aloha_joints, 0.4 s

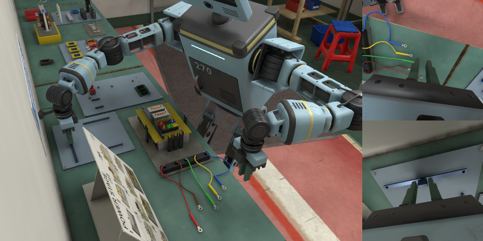R joints 105 23 -95 42 91 -78 39, 661 -279 34, -1 1 -100, -34 -94 0, 29. L joints 126 78 -105 120 -90 86 23, 403 390 143, 1 0 -100, 32 95 0, 17. Torso joints 432. Base. Camera 1084 724 911, -58 -54 -61, -69 72 3
[2.204, 1.361, -1.839, 2.095, -1.565, 1.496, 0.401, 0.16, 1.824, 0.398, -1.651, 0.737, 1.583, -1.370, 0.687, 0.26, 0.432, 0.000, 0.000, 0.000]

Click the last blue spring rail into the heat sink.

[2.204, 1.362, -1.839, 2.096, -1.565, 1.497, 0.401, 0.16, 1.833, 0.405, -1.648, 0.751, 1.583, -1.380, 0.694, 0.00, 0.432, 0.000, 0.000, 0.000]
